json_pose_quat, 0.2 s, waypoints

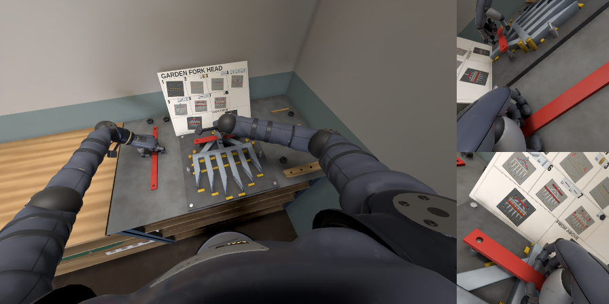R 587 -92 899, 0 1 -100, 100 2 0, 11, tips 18 29 107, 18 64 108, 6 45 62, -10 43 56, -22 42 51. L 601 229 845, 0 0 -100, 0 100 0, 21, tips 17 -22 106, 17 -72 107, 6 -44 74, -10 -40 66, -22 -39 60. Base. Head -14 56. Camera 118 -18 1477, 54 -14 -83, -25 -97 0
{"right": {"position": [0.587, -0.092, 0.899], "rotation": [0.001, -0.701, -0.713, -0.003], "gripper": 0.011, "thumb": [0.018, 0.029, 0.107], "index": [0.018, 0.064, 0.108], "middle": [0.006, 0.045, 0.062], "ring": [-0.010, 0.043, 0.056], "little": [-0.022, 0.042, 0.051]}, "left": {"position": [0.601, 0.229, 0.845], "rotation": [0.002, -0.002, -1.000, 0.001], "gripper": 0.021, "thumb": [0.017, -0.022, 0.106], "index": [0.017, -0.072, 0.107], "middle": [0.006, -0.044, 0.074], "ring": [-0.010, -0.040, 0.066], "little": [-0.022, -0.039, 0.060]}, "base": [0.000, 0.000, 0.000], "head": [-0.252, 0.978]}

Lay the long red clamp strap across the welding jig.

{"right": {"position": [0.587, -0.092, 0.895], "rotation": [-0.001, -0.705, -0.710, 0.001], "gripper": 0.000, "thumb": [0.019, 0.044, 0.099], "index": [0.021, 0.048, 0.099], "middle": [0.006, 0.045, 0.063], "ring": [-0.010, 0.044, 0.055], "little": [-0.021, 0.041, 0.052]}, "left": {"position": [0.600, 0.230, 0.843], "rotation": [0.002, 0.000, -1.000, -0.001], "gripper": 0.022, "thumb": [0.016, -0.021, 0.106], "index": [0.017, -0.073, 0.108], "middle": [0.006, -0.044, 0.075], "little": [-0.020, -0.039, 0.059]}, "head": [-0.249, 0.978]}
